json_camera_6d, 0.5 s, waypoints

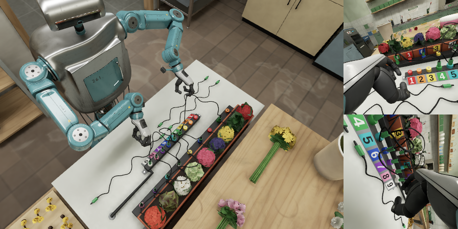R -161 140 1070, -37 77 52, 74 58 -34, 11, tips 18 28 107, 17 66 107, 6 43 74. L 63 -104 1171, -12 81 58, -93 -29 22, 12, tips 17 -28 107, 18 -67 109, 6 -44 74. Base. Camera 1945, 5 -50 -87
{"right": {"position": [-0.161, 0.140, 1.070], "rotation": [0.564, -0.252, 0.786, 0.736, 0.585, -0.341], "gripper": 0.011, "thumb": [0.018, 0.028, 0.107], "index": [0.017, 0.066, 0.107], "middle": [0.006, 0.043, 0.074]}, "left": {"position": [0.063, -0.104, 1.171], "rotation": [-0.344, 0.510, -0.788, -0.932, -0.290, 0.219], "gripper": 0.012, "thumb": [0.017, -0.028, 0.107], "index": [0.018, -0.067, 0.109], "middle": [0.006, -0.044, 0.074]}, "base": [0.000, 0.000, 0.000]}

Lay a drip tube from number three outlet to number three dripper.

{"right": {"position": [-0.196, 0.145, 1.122], "rotation": [0.445, -0.144, 0.884, 0.760, 0.583, -0.287], "gripper": 0.012, "thumb": [0.018, 0.028, 0.107], "index": [0.017, 0.066, 0.107], "middle": [0.006, 0.043, 0.074]}, "left": {"position": [0.093, -0.161, 1.252], "rotation": [-0.567, 0.673, -0.475, -0.822, -0.497, 0.278], "gripper": 0.011, "thumb": [0.017, -0.028, 0.106], "index": [0.017, -0.065, 0.107], "middle": [0.006, -0.044, 0.073]}, "base": [0.000, 0.000, 0.002]}
